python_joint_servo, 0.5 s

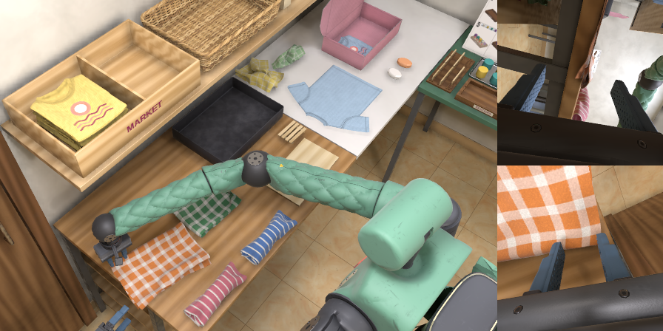R joints 82 -13 -97 54 87 -80 -104, 812 366 865, 0 0 -100, 15 99 0, 40. L joints 23 69 -49 86 164 -66 -24, 666 464 796, 17 -98 -11, 2 -11 99, 79. Torso joints 693. Base. Camera -25 700 2474, 39 -46 -80, -73 -68 4
right.servo_j([1.429, -0.230, -1.701, 0.939, 1.512, -1.401, -1.809])
right.gripper.move(0.040)
left.servo_j([0.395, 1.197, -0.853, 1.509, 2.861, -1.147, -0.425])
left.gripper.move(0.079)
torso.move(0.693)
base.move(0.000, 0.000, 0.000)

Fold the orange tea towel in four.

right.servo_j([1.409, -0.254, -1.713, 0.886, 1.500, -1.382, -1.826])
left.servo_j([0.317, 1.111, -0.697, 1.544, 2.731, -1.102, -0.314])
left.gripper.move(0.065)
torso.move(0.694)
